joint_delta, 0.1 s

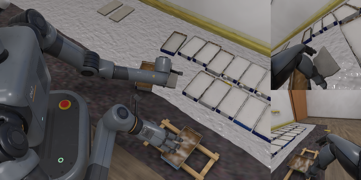R joints 27 36 -69 116 -17 -90 137, 522 -43 226, 50 33 -80, 66 -75 10, 96, tips 17 -13 122, 29 106 123, 6 107 125, -18 107 121. L joints 29 13 -5 45 -23 -66 86, 626 416 36, 0 2 -100, -34 -94 -2, 96, tips 17 13 122, 29 -104 124, 6 -107 124, -13 -40 67. Torso joints 6. Camera 353 -541 1095, 7 64 -77, 99 -11 0

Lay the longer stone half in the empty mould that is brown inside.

Rt500500501i500500501m500500500r500500500 L507501497479500512508500t500500500i501498500m500500500r500501499
